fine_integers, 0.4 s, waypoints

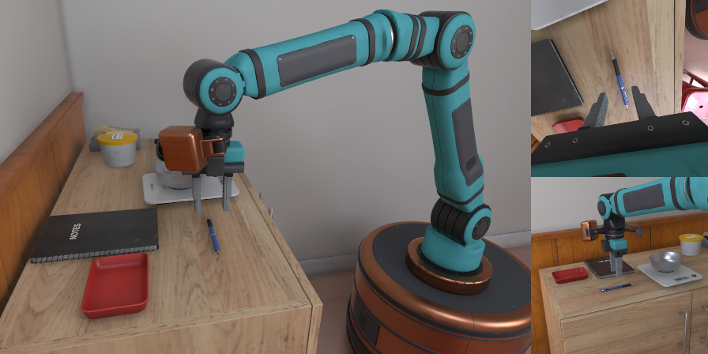R 762 -451 70, 0 -1 -100, -69 72 -1, 43. Camera 1279 -66 403, -82 -43 -39, -48 87 5
76197,-45053,7006,11682,-29134,208,4264

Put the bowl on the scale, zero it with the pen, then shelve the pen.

76223,-44889,1412,12035,-28994,-88,4264
